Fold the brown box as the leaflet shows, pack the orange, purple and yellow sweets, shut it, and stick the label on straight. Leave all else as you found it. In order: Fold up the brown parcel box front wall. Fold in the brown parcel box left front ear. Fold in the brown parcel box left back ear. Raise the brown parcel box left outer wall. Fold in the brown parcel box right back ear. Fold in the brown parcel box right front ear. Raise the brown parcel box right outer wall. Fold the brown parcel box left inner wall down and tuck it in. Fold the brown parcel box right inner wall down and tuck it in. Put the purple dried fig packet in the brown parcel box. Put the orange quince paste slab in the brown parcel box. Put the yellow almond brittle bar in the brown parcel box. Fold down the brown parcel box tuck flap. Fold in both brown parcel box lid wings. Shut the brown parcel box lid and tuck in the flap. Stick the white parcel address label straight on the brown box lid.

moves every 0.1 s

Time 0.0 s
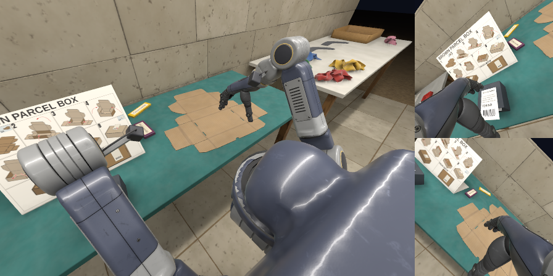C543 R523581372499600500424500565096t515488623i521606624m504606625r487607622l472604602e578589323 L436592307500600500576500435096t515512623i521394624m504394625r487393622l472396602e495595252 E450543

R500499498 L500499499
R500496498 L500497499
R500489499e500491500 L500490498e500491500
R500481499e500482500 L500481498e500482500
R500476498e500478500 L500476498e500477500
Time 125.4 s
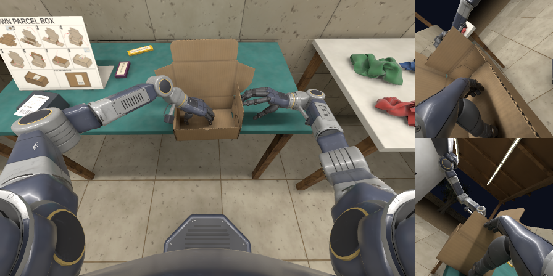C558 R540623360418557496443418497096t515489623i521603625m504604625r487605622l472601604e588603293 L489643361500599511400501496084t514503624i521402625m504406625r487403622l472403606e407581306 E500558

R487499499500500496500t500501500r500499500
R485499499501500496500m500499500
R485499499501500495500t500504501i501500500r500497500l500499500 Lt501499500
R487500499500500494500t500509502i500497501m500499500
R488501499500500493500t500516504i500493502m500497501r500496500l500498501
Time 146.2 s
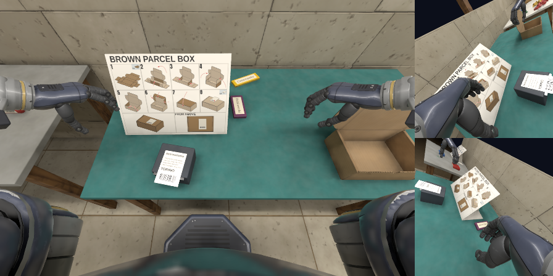C558 R575591325482598506430483569028t515526625i521568626m504568625r488569622l472570609e619591245 L424592325519598506430518431085t515503624i521403625m504403625r487403622l472403606e374566234 E500558

hold
hold
hold
hold
hold
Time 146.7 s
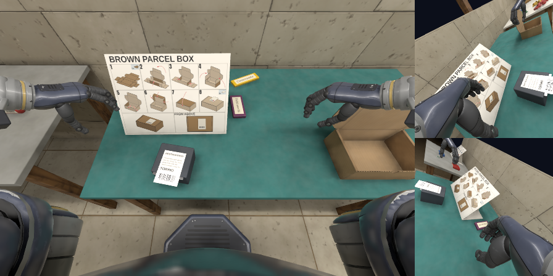C558 R574591325481598506430483569028t515526625i521568626m504568625r488569622l472570609e619591246 L424592325519598506430518431085t515503624i521403625m504403625r487403622l472403606e373566234 E500558

hold
R494504510501496499500t500498500i500502500m500502500r500502500l500503500
R486510522503491497500t500489500i500511500m500511500r500511500l501509500
R479515533504487495500t500481500i500519500m500518500r500515500l500519500
R475517540505485495500t500475500i500525500m500525500r500522500l500520499e496495543
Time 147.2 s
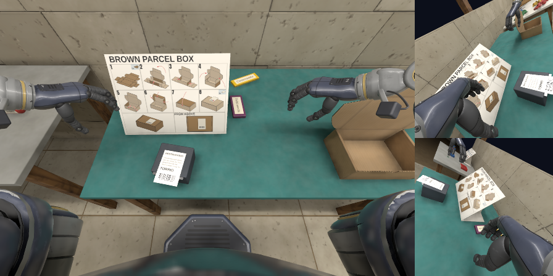C558 R568596336485599507420484557054t515513625i521582626m504581625r488581622l473585610e618590256 L424591325518598506430518431085t515503624i521403625m504403625r487403622l472403606e373566234 E500558

R473518542505483495500t500480500i500519500l500515497e493493546
R473518542506483495500m500511500r500513500l500507497e489493547
R473518542506483495500m500504500l500505498e485493546
R473519543506484494500e481492546
R473519543506484494500e477491546
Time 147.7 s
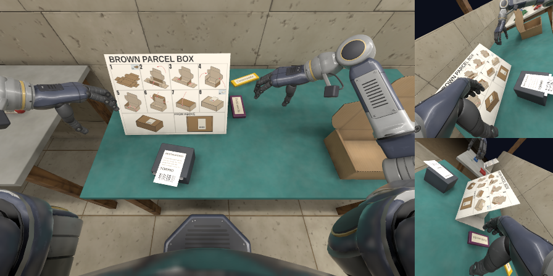C558 R553607360492599513405489528085t515497625i521597626m504597626r488597622l473597606e612586281 L424591325518598506430518431085t515503624i521403625m504403625r487403622l472403606e373566234 E500558

R474518542505483495500e473490545
R474517542506483495500e468488545
R474517541506484495500e464487542
R478515535505487495500
R484511527504490496500
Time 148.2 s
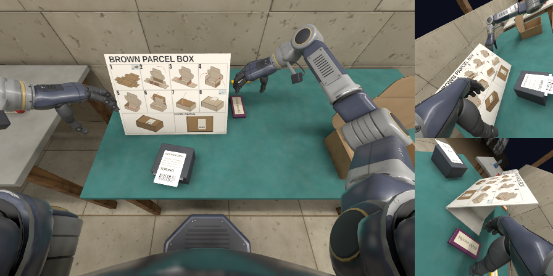C558 R540617382497598519400497499085t515497625i521597626m504597626r488597622l472598606e594580304 L424592325519598506430518431085t515503624i521403625m504403625r487403622l472403606e373566233 E500558

R492505514503494498500
R498501503
hold
hold
R498508500t500502500i500497500m500497500r500497500l500497501
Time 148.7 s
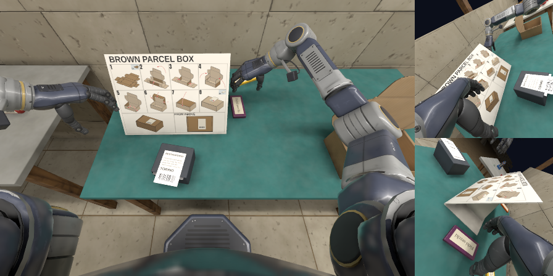C558 R539618384497598521400498495085t515497625i521596626m504597626r488597622l472598606e590579307 L424591325519598506430518431085t515503624i521403625m504403625r487403622l472403606e373566234 E500558

R495518500t500503500
R493526499
R493529499t500499500i500501500m500500499
R493529499t500506501i500497500m500498500
R495527499t501500500i500501500m500499500e493509500
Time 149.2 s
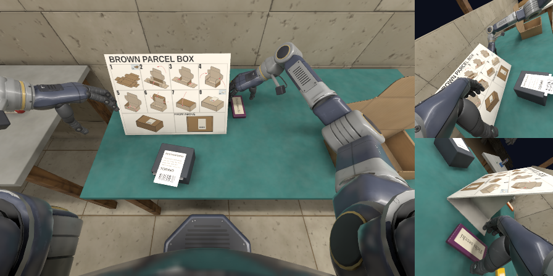C558 R535631384497598521400498495080t515499625i521594626m504594625r488594622l473595607e587585307 L424592325519598506430518431085t515503624i521403625m504403625r487403622l472403606e373566234 E500558

R497524499t501508500i500496500m500497500e494507500
R498521499t501514500i500493500m500496500e494507500
R498517498t500518500i500491501m500495500e495506500
R500512499t499494499i500503499m500502500
R500506499t499487499
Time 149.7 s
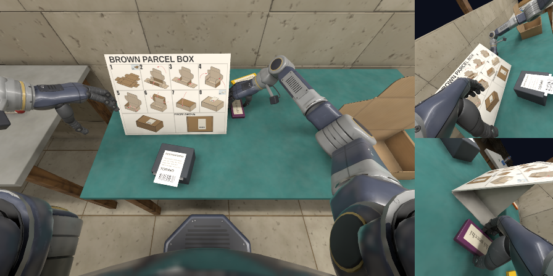C558 R534643384497598521400498495065t515510625i521589626m504590625r488594622l473595607e584589306 L424592325519598506430518431085t515503624i521403625m504403625r487403622l472403606e373566234 E500558

R500502499500499500500i500507499
Rt500494499
Rt500503499i500494500m500495500r500497500l500489502
Rt501511500i500487500m500488500r500489500l500481502
Rt500513500m500488500l500482502
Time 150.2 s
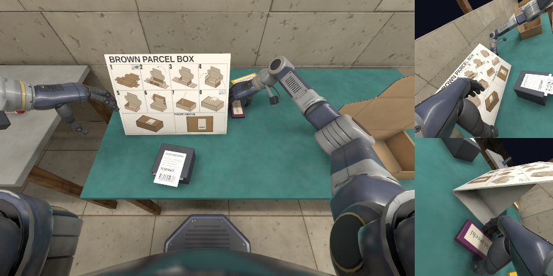C558 R534643384497598521400498494069t515504624i521587625m504588625r488590622l473585609e584589306 L424592325519598506430518431085t515503624i521403625m504403625r487403622l472403606e373566234 E500558

Rt500513500i500488500m500488500r500489500l500488500
Rt500511500i500502500m500488500r500488500
Rt500502500i500499500m500499500r500493500l500503500
Rt501510499i500495499m500499499
Rt501519497i500490499m500497498
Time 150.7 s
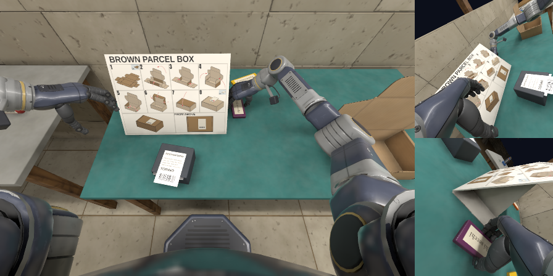C558 R534643384497598521400498494055t515511624i521580625m504581625r488577622l473578609e584589306 L424592325519598506430518431085t515503624i521403625m504403625r487403622l472403606e373566234 E500558

Rt501521497i500490499m500495498r500498499
Rt501522497i499488499m500492499r500497499l500499500
Rl500498500
Rt500521497r500498500
hold
R501497499
R504486499
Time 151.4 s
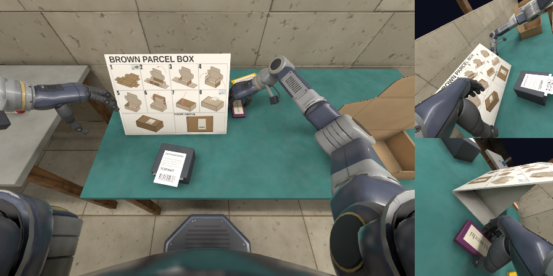C558 R534642384497598520400498494053t515513624i521580625m503581626r487576622l473576609e584589306 L424592325519598506430518431085t515503624i521403625m504403625r487403622l472403606e373566234 E500558

R507471499
R510457498
R513449496500501501500
R516451491499504501500e520482495
R518458483498507502500e525487489
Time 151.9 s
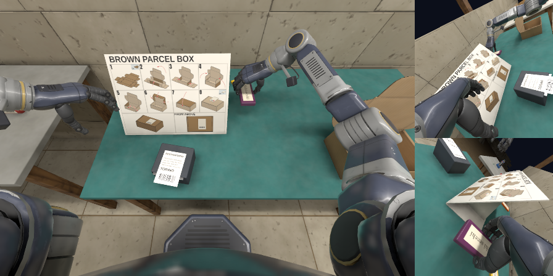C558 R540619382497598520400497498053t515513624i521580625m503581626r487576622l473576609e592581305 L424592324519598506430518431085t515503624i521403625m504403625r487403622l472403606e373566233 E500558

R521467472497510504500e531498477
R524474463496513505500
R526479457495516505500
R527480455495518506500
R527481455494518506500e526511455
